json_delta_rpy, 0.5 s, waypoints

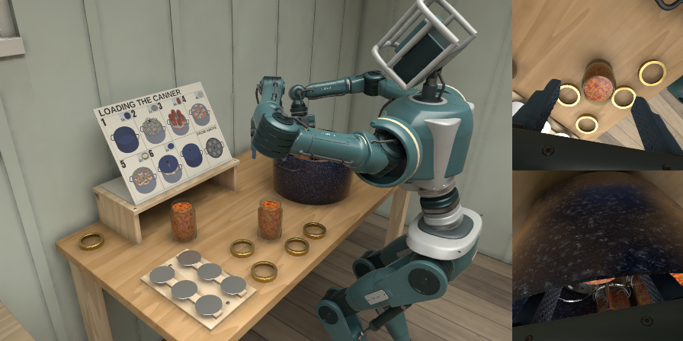R 496 -110 130, -30 17 -94, -50 -87 0, 80. L 379 260 253, 1 2 -100, -85 -53 -1, 80. Base. Camera -298 1151 765, 56 -69 -45, -77 -64 1

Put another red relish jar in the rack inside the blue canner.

{"right": {"position": {"x": 0.0, "y": -1.5, "z": 56.3}, "rotation": {"roll": -0.7, "pitch": -0.1, "yaw": -0.5}}, "left": {"position": {"x": -13.9, "y": 13.8, "z": -30.8}, "rotation": {"roll": -0.2, "pitch": 0.2, "yaw": 27.1}, "grip": 0.76}, "base": {"forward": 0.2, "left": 0.2, "turn_left": 0.0}}
